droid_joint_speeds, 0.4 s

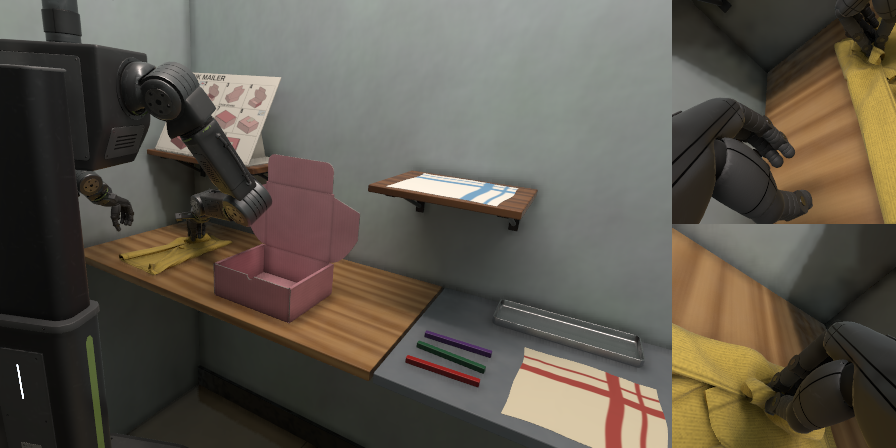R joints 24 28 -57 89 22 -33 17, 494 -41 35, 16 13 -98, 76 62 20, 0, tips 13 33 104, 19 42 106, 3 40 105, -10 38 102, -23 40 92. L joints -17 19 -24 126 -10 -63 27, 380 128 94, 12 -1 -99, -99 10 -12, 30, tips 13 -18 104, 18 -61 105, 3 -61 105, -11 -61 102, -23 -62 92. Torso joints 849. Base. Camera -792 -672 528, 95 11 -29, 14 -99 7

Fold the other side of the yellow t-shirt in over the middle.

[0.00, 0.01, 0.00, 0.00, 0.01, -0.01, 0.01, 1.00, 0.000, 0.000, 0.000, 0.000, 0.000, 0.000, 0.000, 0.000, 0.000, 0.000, 0.000, 0.000, 0.000, 0.000, 0.000, 0.00, 0.00, 0.00, 0.00, 0.00, 0.00, 0.00, 0.62, 0.000, 0.000, 0.000, 0.000, 0.000, 0.000, 0.000, 0.000, 0.000, 0.000, 0.000, 0.000, 0.000, 0.000, 0.000, 0.000, 0.000, 0.000, 0.000]
